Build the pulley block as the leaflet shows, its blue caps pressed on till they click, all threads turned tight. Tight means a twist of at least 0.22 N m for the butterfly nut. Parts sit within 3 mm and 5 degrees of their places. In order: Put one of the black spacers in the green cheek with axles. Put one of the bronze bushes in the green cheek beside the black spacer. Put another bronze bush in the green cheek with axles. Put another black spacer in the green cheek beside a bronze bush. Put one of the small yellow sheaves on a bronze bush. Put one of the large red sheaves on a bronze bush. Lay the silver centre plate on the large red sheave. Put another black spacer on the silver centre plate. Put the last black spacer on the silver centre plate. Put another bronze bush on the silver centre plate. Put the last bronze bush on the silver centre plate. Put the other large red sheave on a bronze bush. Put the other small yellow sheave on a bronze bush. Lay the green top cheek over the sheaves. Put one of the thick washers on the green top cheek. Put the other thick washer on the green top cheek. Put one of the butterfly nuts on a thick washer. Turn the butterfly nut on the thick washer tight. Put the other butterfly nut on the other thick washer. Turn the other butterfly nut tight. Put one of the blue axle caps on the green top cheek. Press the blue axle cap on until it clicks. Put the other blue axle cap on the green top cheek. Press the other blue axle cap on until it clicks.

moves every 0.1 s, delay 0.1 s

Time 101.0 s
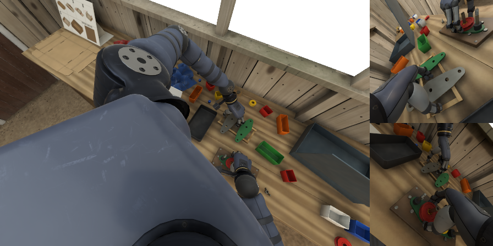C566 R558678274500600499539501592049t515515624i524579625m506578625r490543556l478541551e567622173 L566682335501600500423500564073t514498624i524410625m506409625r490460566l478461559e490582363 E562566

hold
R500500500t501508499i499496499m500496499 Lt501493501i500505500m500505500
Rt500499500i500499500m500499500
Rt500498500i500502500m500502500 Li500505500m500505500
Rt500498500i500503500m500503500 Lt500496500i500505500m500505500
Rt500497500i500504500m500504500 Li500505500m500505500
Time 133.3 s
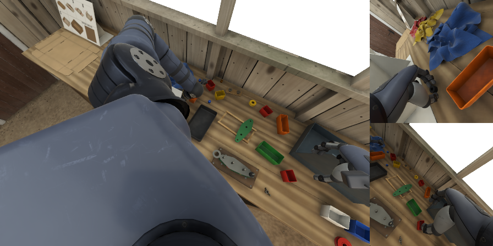C566 R595604264500600500539500592060t515509624i524584625m506585626r490540565l478538559e599591170 L491683367491599490574500432021t515471624i524435625m506436625r490460566l478461560e462576365 E562566

Lt500496500i500504500m500505500
Lt500501500i500504500m500500499
Li500504500m500499499
Li500504500
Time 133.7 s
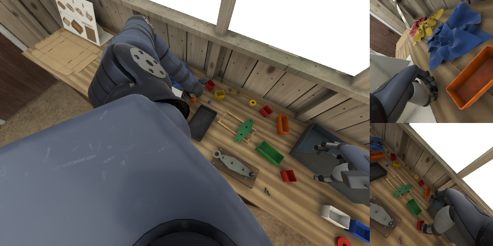C566 R595604264500600500539500592060t515509624i524584625m506585626r490540565l478538559e599591170 L491683367491599490574500432015t515469625i524440625m506439626r490460566l478461560e462576365 E562566

Li500505500
Lt500495499i499501500m500501500
Lt501490498i499501499m500503499r500500498l501499498
Lt501491498r500500497
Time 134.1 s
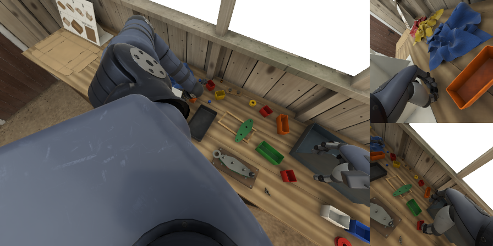C566 R595604264500600500539500592060t515509624i524584625m506585626r490540565l478538559e599591170 L491683367491599490574500432015t515471625i524443626m506438625r490460566l478461560e462576365 E562566

L500498500i499503498l501499497
L500489500t501493498i499505498m500504498r500500497
L501479499500501500500t501491497m500505498r500500497l500500498
L508472496500504500500t501491498l500500498
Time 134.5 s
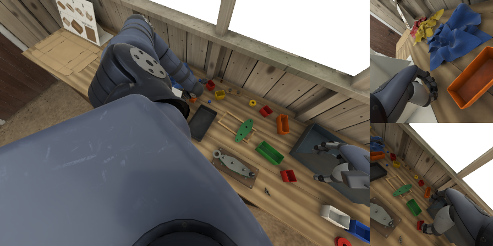C566 R595604264500600500539500592060t515509624i524584625m506585626r490540565l478538559e599591170 L491680367491599490574500432013t515468624i524442625m506439625r490460562l479460556e460574365 E562566

L517469492500508500500r500500497l500500498
L528474488500513500500l501499498
L536483484500517500500t501489497i499505498m500505498r500499497l500499498
L540489481500519501500t501488496i499506498m500506498l500499498
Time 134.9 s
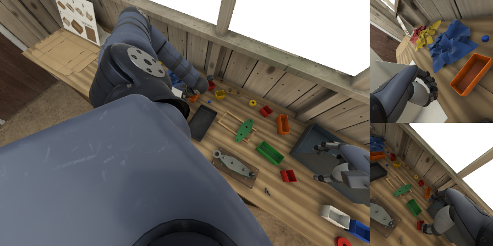C566 R595604264500600500539500592060t515509624i524584625m506585626r490540565l478538559e599591170 L498669364490599491565500424012t515468624i524442625m506439625r490460560l479460554e460571366 E562566

L541490481500519501500t501491498i499504499m500504499r500499498l500499498e527511501
L540491481500519500500r500499498e528508501
L538492481500519499500t501492498m499505498l500499499
L534492481500519500500r499499499
